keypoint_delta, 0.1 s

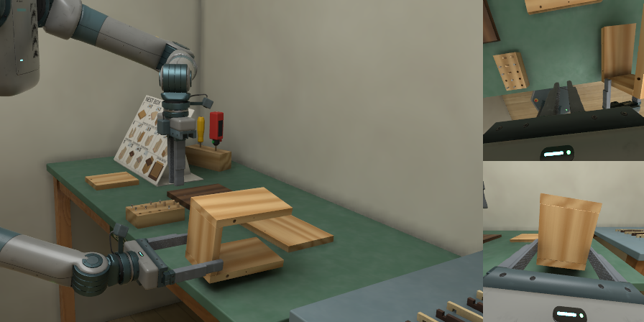R -71 520 1213, 85 1 53, 52 14 -84, 119. L -155 414 1424, 1 100 -1, 54 -1 -84, 19. Base. Camera 599, 1 25 97, 100 -3 0

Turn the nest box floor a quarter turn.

R484493504511454479487536521 L469520575498500501498499501 B500500500
